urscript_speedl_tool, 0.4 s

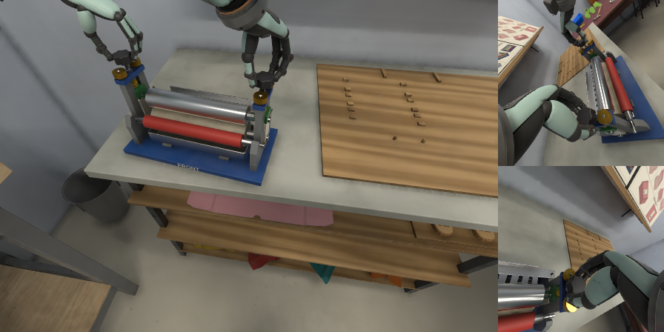R 25 207 359, -3 100 -1, 81 2 59, 31, tips 11 17 104, 18 60 105, 3 60 105. L -245 207 436, -2 100 3, -98 -2 -19, 30, tips 13 -19 104, 18 -63 106, 3 -62 105. Base. Head 0 34. Camera 402, 0 78 62, 100 0 0

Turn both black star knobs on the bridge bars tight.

speedl(in_tool([0.000, -0.002, 0.001, 0.00, -0.04, -1.09]), a=5) # right
rq_move(122) # right
set_thumb([0.001, -0.015, 0.000]) # right
set_index([0.000, 0.014, 0.000]) # right
set_middle([0.000, 0.017, 0.000]) # right
speedl(in_tool([0.002, 0.001, -0.001, -0.03, 0.02, -1.06]), a=5) # left
rq_move(121) # left
set_thumb([0.000, 0.018, 0.000]) # left
set_index([-0.002, -0.016, 0.000]) # left
set_middle([0.000, -0.016, 0.000]) # left
set_base([0.000, 0.000, 0.000])
set_head([0.00, 0.00])
